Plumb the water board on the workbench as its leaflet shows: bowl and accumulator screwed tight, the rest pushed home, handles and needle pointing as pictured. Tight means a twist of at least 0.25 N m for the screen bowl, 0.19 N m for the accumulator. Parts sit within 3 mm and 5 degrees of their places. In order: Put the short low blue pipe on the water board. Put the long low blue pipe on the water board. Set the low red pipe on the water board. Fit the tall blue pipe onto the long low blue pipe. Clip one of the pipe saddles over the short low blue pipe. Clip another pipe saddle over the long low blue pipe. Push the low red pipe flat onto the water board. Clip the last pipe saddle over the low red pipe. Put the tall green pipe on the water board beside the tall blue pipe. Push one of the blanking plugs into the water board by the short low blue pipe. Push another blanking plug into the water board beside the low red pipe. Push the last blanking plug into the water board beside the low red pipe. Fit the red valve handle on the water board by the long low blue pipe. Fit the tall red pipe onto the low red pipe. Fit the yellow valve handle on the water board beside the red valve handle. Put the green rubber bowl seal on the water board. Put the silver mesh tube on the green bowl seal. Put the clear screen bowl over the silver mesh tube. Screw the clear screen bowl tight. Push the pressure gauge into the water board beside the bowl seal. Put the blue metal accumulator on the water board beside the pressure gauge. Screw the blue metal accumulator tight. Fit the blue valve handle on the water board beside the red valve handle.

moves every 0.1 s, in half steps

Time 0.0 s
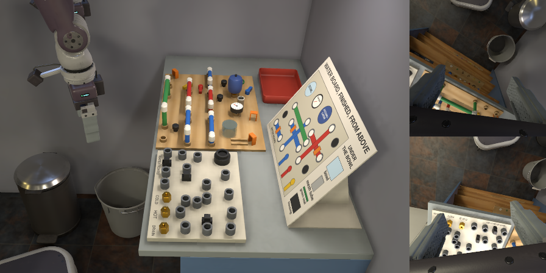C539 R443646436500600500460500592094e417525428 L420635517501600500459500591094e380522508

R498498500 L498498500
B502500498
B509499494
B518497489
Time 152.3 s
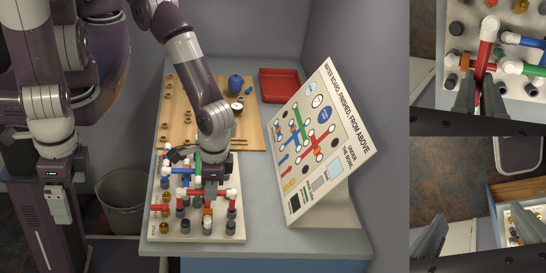C539 R447646381500600500499500600094e446520392 L516680418500600500500500600014e482583464

hold
L500498504
hold
L500498504
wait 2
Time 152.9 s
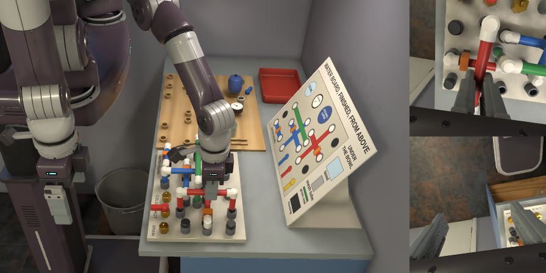C539 R447646381500600500499500600094e446520392 L516680418500600500500500600014e482583464

hold
L498500502
L500504502
L502508502500498500500
L500510502
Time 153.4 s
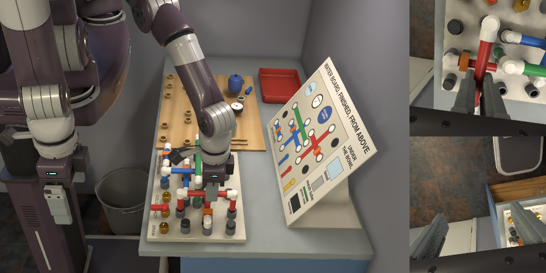C539 R447646381500600500499500600094e446520392 L517682418500600501499499600014e482585464

L500510502
L498510502
L498510504
L498510504
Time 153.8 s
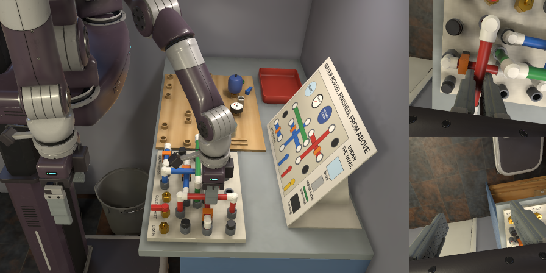C539 R447646381500600500499500600094e446520392 L517684418500600500499500600014e483587464

L498508502
L498510502
L498510502
L500510502
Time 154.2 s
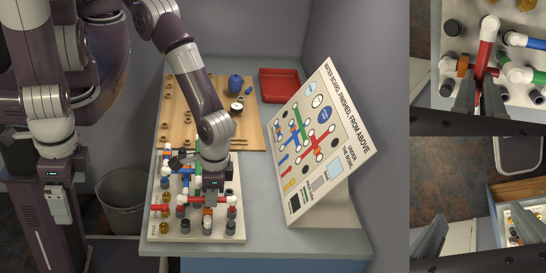C539 R447646381500600500499500600094e446520392 L517687418500600500499500600014e483589463

hold
L498504504
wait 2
L500498502
hold
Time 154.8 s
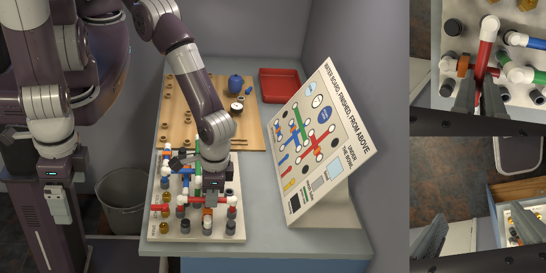C539 R447646381500600500499500600094e446520392 L517687418500600500499500600014e483589463

hold
hold
L500498502498500500524
hold
hold
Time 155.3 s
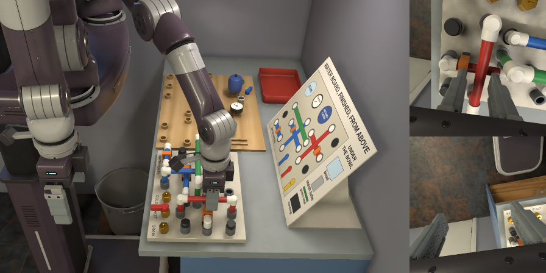C539 R447646381500600500499500600094e446520392 L517687418500600500499500600034e483589464

L498500502
L498496502
L498478502
Re500500500 L496456506e502452498
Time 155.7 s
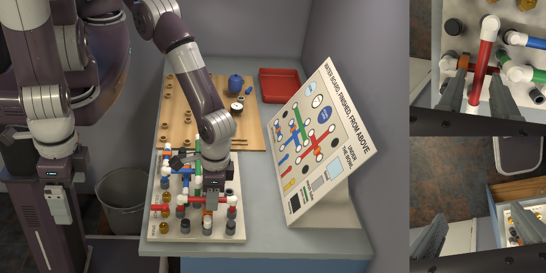C539 R447646381500600500499500600094e446520392 L517685418500600500499500600038e483588464

L496436528500496500500
L493428558502492500500
L489446594502486500500
L485468624500482502500
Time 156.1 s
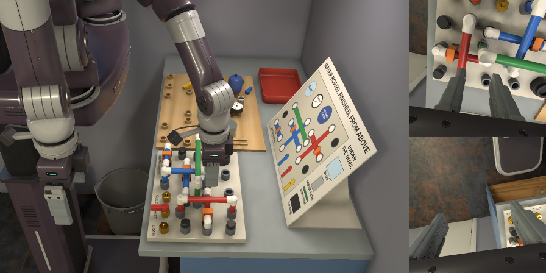C539 R447646381500600500499500600094e446520393 L516673429501600500493500600038e483569469

L484486638500480502500
L484494640502480502500
L484498638502478502500
L482500636502478502500
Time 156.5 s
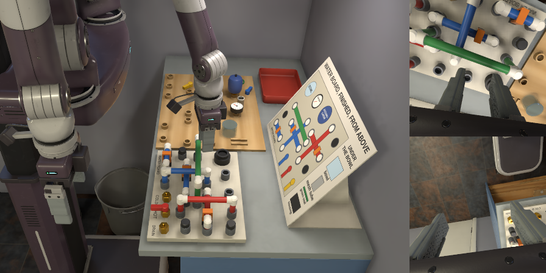C539 R447646382500600500499500600094e446520392 L513671458500600499478501598038e483556484

L482500640504480500500
L484500640504480500500
L484510638502480500500
L482520636502480502500
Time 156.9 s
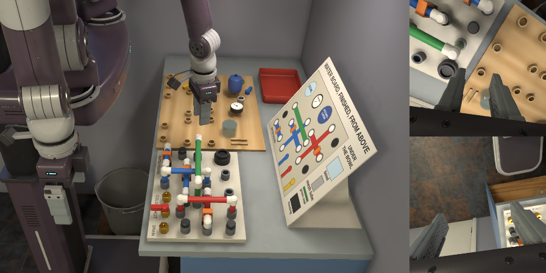C539 R447646381500600500499500600094e446520392 L509672486501600499464501593038e485551499

L482528636502480502500
Re500500498 L485530634502480500500e513518584
L485532634502480500500
L485532634502480500500
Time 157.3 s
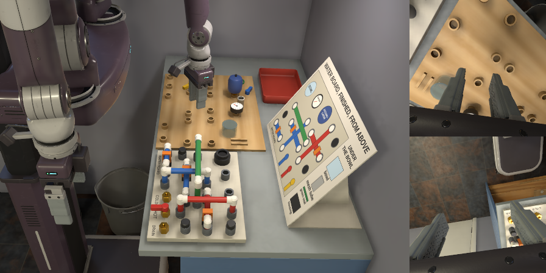C539 R447646381500600500499500600094e446520392 L506679514500600499451501587038e489554517

L485532634502478500500
L485532634502480500500
L486532636502480500500
L487532634502480500500
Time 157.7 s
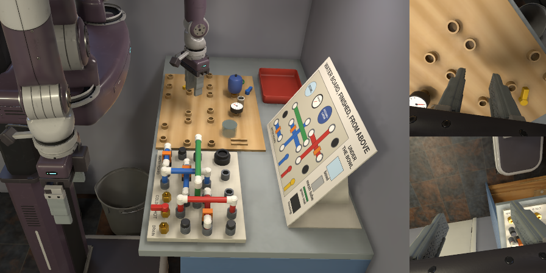C539 R447646381500600500499500600094e446520392 L503686543500600499439500579038e491560540

L487530630502480500500
Re500502500 L487528624502482498500e469536586
L487524606502484500500
L489518582502488500500
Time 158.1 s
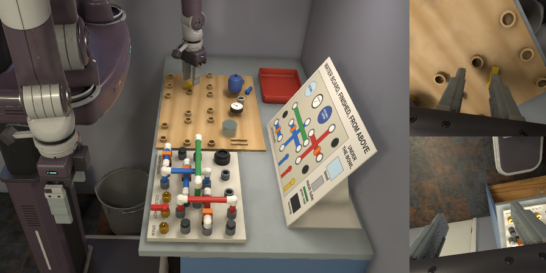C539 R447646382500600500499500600094e446520392 L500692568500600499429501570038e486567558

L493512554504492500500
L496506530
L498502512502498500500
L500500504
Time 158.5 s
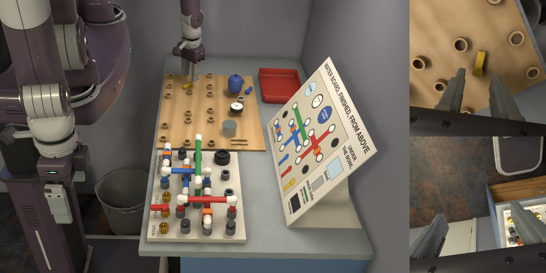C539 R447646382500600500499500600094e446520392 L499693575500600500426500568038e484570563

hold
hold
hold
hold
L498500498
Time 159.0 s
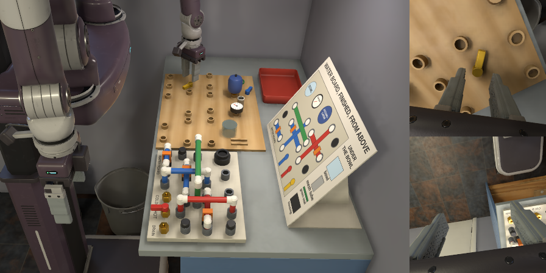C539 R447646382500600500499500600094e446520392 L500694575500600500426500567038e484570563

hold
hold
hold
Re502498486 L500506500
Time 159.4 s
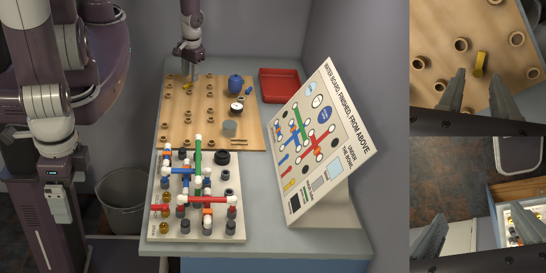C539 R447646382500600500499500600094e446520392 L500694575500600500426500568038e484570563

L500514500500502500500
L500524500
L498530500500502500500
L498524500
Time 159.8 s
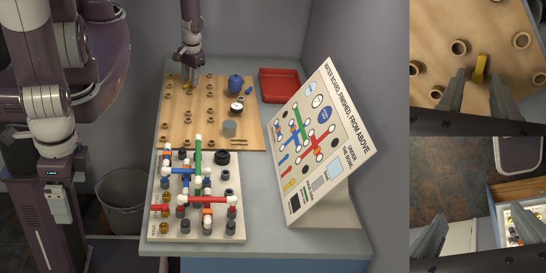C539 R447646382500600500499500600094e446520390 L500699575500600500427500569038e486574564

L498516500
L500508500
L500504500
hold
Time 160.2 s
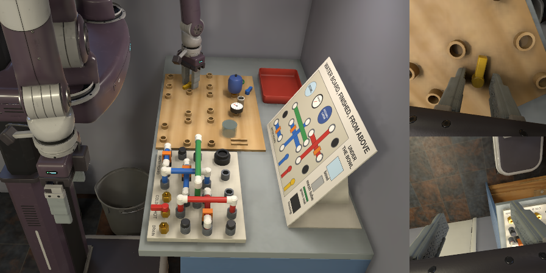C539 R447646382500600500499500600094e446520391 L500701575500600500427500569038e486577564

hold
hold
L498498500500500500462
hold
hold
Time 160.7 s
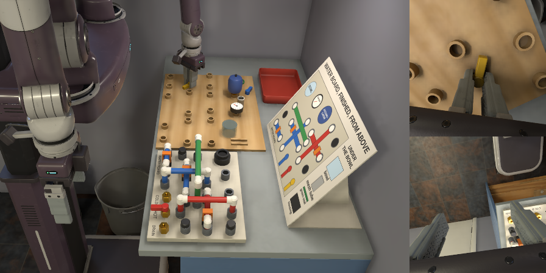C539 R447646382500600500499500600094e446520391 L500701575500600500427500569017e486577564

hold
L500486500
L500460500
L504444478500504500500
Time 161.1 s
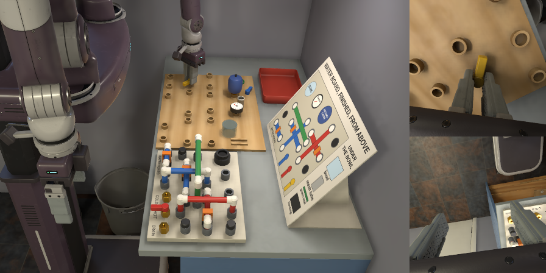C539 R448646382500600500499500600094e446520391 L500696575500600500427500569017e486573563

L515446438500508500500
L527454402500512500500
L533462380500516500500
L535466366498518500500
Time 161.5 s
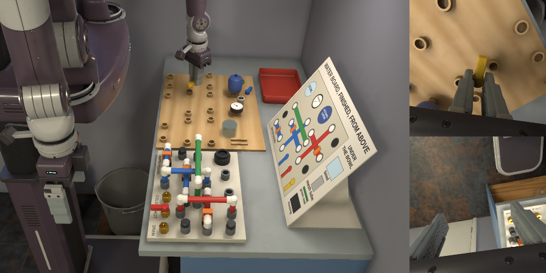C539 R447646382500600500499500600094e446520391 L506686554500600502434499575017e490563549

L534468364498520500500
L528470362496520502500
L524470362496520502500
L520468362498518500500
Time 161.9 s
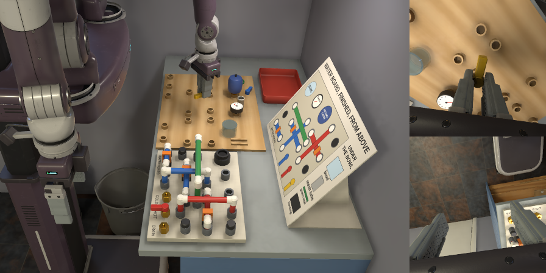C539 R447646381500600500499500600094e446520391 L513680525500600501446499584017e493557527

L514468360498518500500
L508468360496520500500
L502468362496520500500
L496470362496520500500
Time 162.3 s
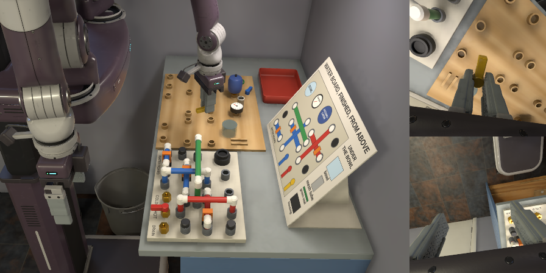C539 R447646381500600500499500600094e446520391 L514673495501600502458499591017e490552506

L488472364498518502500
L482478362498518502500
L476488360498520502500
L468498360496520500500
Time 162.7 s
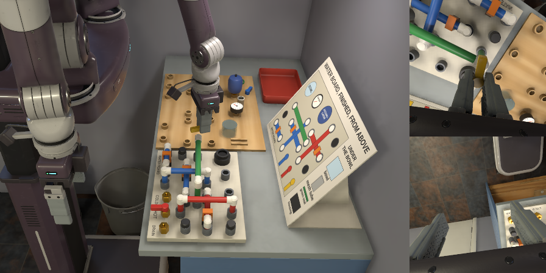C539 R447646381500600500499500600094e446520391 L510670466500600502471498596017e484552489

L462500364496518500500
L458500364496518500500
L453500365498520502500
L449510367498520502500
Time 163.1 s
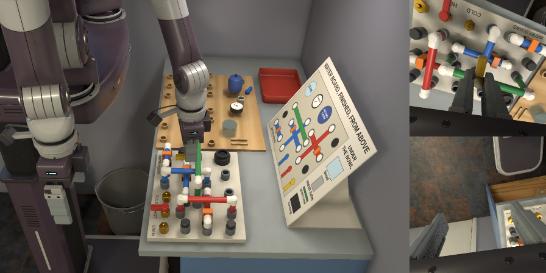C539 R447646381500600500499500600094e446519391 L502670437500600502485499599017e477557473

L447526371498518500500
L447542379496516500500
L449552387496514500500
L459560412496512500500
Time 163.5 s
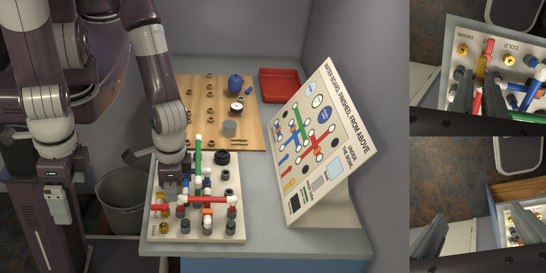C539 R447646381500600500499500600094e446519391 L491679412500600501496499600017e470573459

L473566446496508500500
L484556472496504500500
L492536488498502500500
L496516496
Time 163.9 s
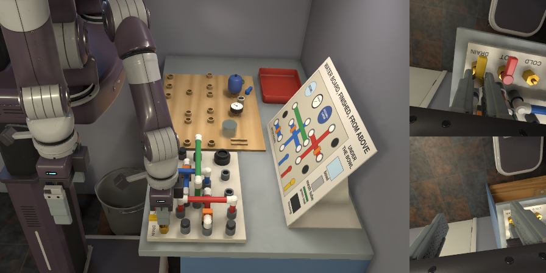C539 R447646381500600500499500600094e446519391 L489689406500600501499499600017e468586454

L498506500
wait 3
L500498502
hold
L500498504
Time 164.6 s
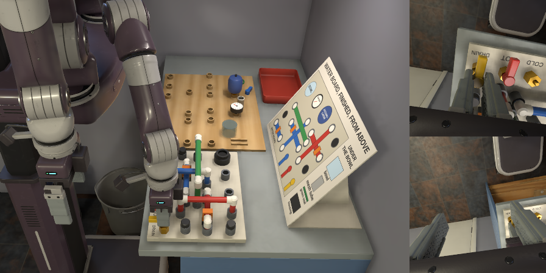C539 R447646381500600500499500600094e446519391 L489690406500600500499500600017e468587454

hold
hold
L500498502
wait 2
L500502502
L500508502500502500500
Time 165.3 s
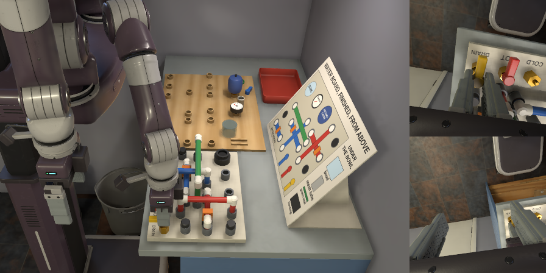C539 R447646381500600500499500600094e446519391 L489690406500600500499500600017e468587454

L498510502
L498510502
L500510502
L500510502
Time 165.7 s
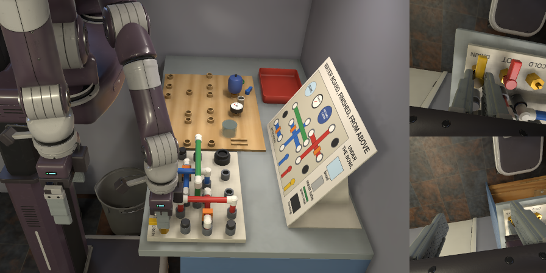C539 R447646381500600500499500600094e446519391 L489692406500600501500499600017e468590454

L500510502
L500510502
hold
hold
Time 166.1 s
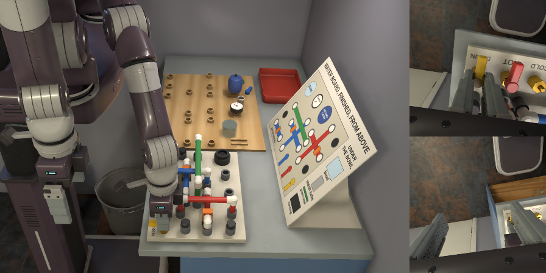C539 R447646382500600500499500600094e446519391 L488694406500600500500500600017e468591454

hold
L500500502500500500500
hold
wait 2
L500498502
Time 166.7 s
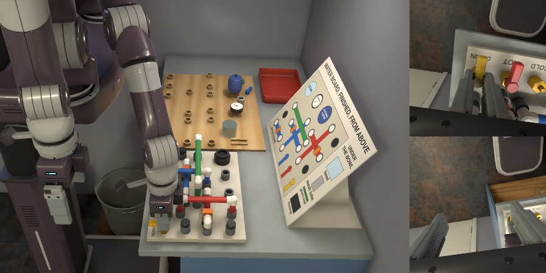C539 R447646381500600500499500600094e446519391 L488694406500600500500500600017e468591454

hold
hold
hold
L500498502500500500520
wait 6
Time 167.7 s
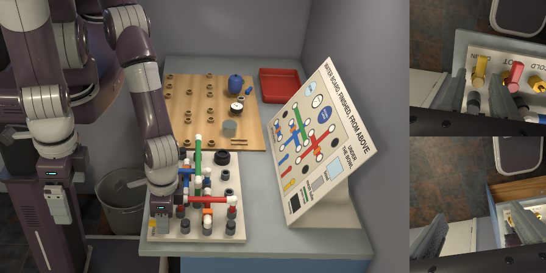C539 R447646381500600500499500600094e446519391 L488694406500600500500500600036e468591454

hold
hold
L500484502
L500464502
L506440518
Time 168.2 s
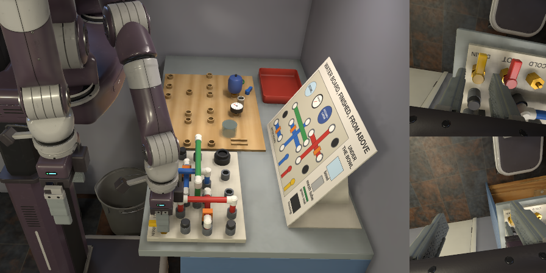C539 R447646381500600500499500600094e446519391 L489690405500600500500500600037e468588454

L516424544
L527426574
L537442602
L545454621
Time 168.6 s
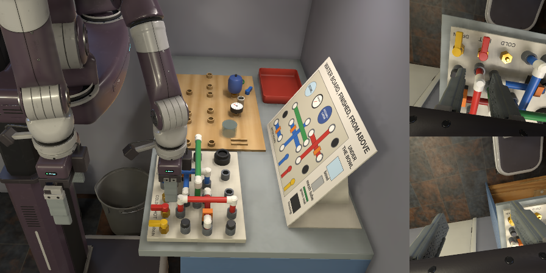C539 R447646381500600500499500600094e446519391 L494676419500600499500501600037e471568462

L547464625
L547476627
L545490627
L545498631
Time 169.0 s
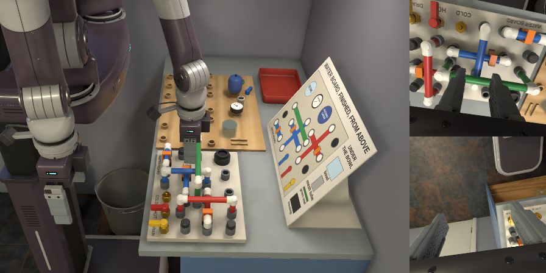C539 R447646381500600500499500600094e446520391 L504671446500600499500501600037e479556476

L545500631
L545498633
L545500631502500500500
L543500630
